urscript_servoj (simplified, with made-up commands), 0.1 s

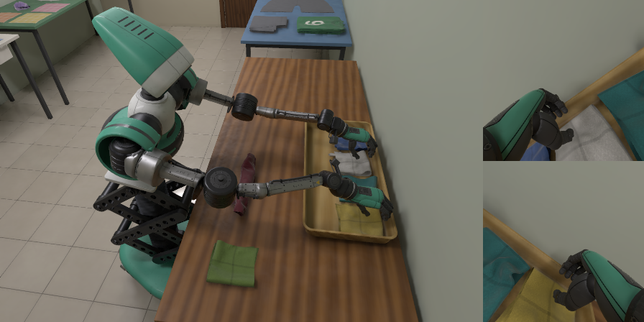R joints 91 14 -77 39 40 -35 42, 839 -141 837, 36 0 -93, 93 2 36, 32, tips 15 23 124, 21 70 125, 4 70 125, -13 71 122, -28 73 109. L joints 78 7 -36 40 13 -42 26, 836 152 833, 35 0 -94, -94 -2 -35, 32, tips 15 -23 124, 21 -70 125, 4 -70 125, -12 -70 122, -27 -73 109. Torso joints 161. Base. Camera 550 -888 1680, -15 74 -66, 99 16 -3
right: servoj([1.5814, 0.2457, -1.3457, 0.6742, 0.6992, -0.6133, 0.7245])
right: rq_move(171)
right: set_thumb([0.015, 0.023, 0.124])
right: set_index([0.021, 0.070, 0.125])
right: set_middle([0.004, 0.070, 0.125])
right: set_ring([-0.013, 0.071, 0.122])
right: set_little([-0.028, 0.073, 0.109])
left: servoj([1.3558, 0.1263, -0.6297, 0.7012, 0.2350, -0.7410, 0.4554])
left: rq_move(171)
left: set_thumb([0.015, -0.023, 0.124])
left: set_index([0.021, -0.070, 0.125])
left: set_middle([0.004, -0.070, 0.125])
left: set_ring([-0.012, -0.070, 0.122])
left: set_little([-0.027, -0.073, 0.109])
set_torso([0.161])
set_base([0.000, 0.000, 0.0000])

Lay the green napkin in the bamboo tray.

right: servoj([1.5979, 0.2960, -1.3364, 0.7712, 0.7225, -0.6924, 0.7192])
right: rq_move(165)
right: set_index([0.021, 0.071, 0.125])
right: set_middle([0.004, 0.071, 0.125])
right: set_ring([-0.013, 0.072, 0.122])
left: servoj([1.3486, 0.1516, -0.6214, 0.7910, 0.2573, -0.8375, 0.4438])
left: rq_move(170)
left: set_ring([-0.012, -0.071, 0.122])
